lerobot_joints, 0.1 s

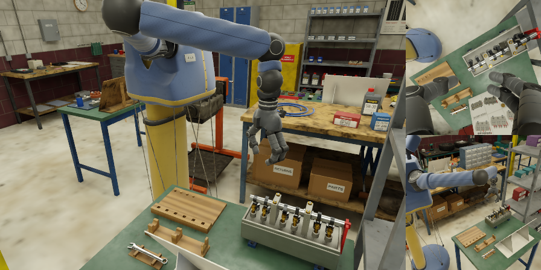R joints 111 48 -119 102 -74 11 163, 767 -356 325, 0 1 -100, 94 -35 0, 60, tips 0 -42 168, 15 41 169, -15 41 169. Torso joints 888. Camera 1124 -1098 763, -59 70 -41, 77 64 -2
{"j1.pos": 111.4, "j2.pos": 47.9, "j3.pos": -119.1, "j4.pos": 102.4, "j5.pos": -74.1, "j6.pos": 11.0, "j7.pos": 163.1, "grip.pos": 40, "thumb_x.pos": 0.0, "thumb_y.pos": -42.2, "thumb_z.pos": 167.7, "index_x.pos": 15.2, "index_y.pos": 40.6, "index_z.pos": 168.8, "middle_x.pos": -15.2, "middle_y.pos": 40.5, "middle_z.pos": 169.0, "t1.pos": 888.2}

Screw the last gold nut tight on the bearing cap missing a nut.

{"done": true}
